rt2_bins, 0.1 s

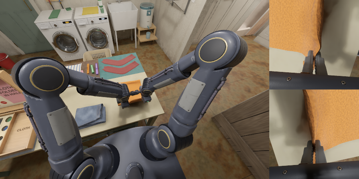R 364 -181 917, 20 0 -98, 98 0 20, 5. L 364 -37 916, 20 0 -98, -98 0 -20, 4. Base. Head -16 56. Camera 41 -21 1556, 54 -16 -83, -28 -96 0

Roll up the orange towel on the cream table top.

0 121 128 121 128 131 128 245 121 128 121 128 130 128 255 128 128 128 128 128
